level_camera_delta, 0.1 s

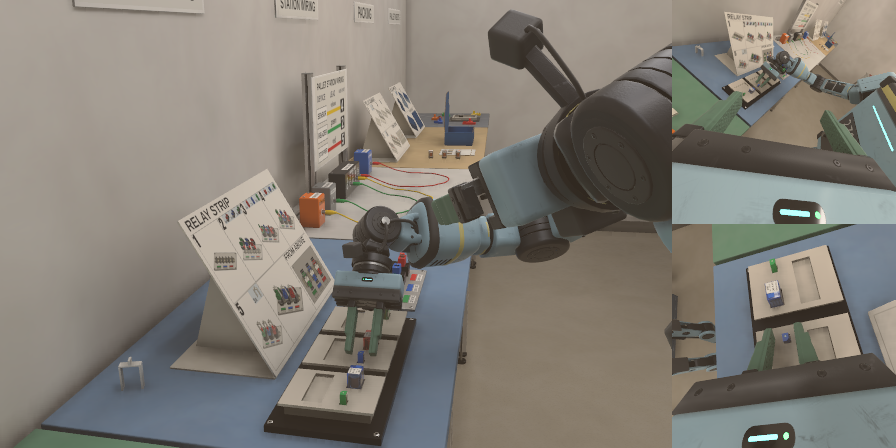R 28 481 951, -16 73 -67, -97 0 24, 28. L 138 117 507, -11 34 94, 93 -29 21, 110. Base. Camera 542, -1 28 96, 100 3 0

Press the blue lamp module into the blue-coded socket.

R500500500500500500472 L500500500 B500500500
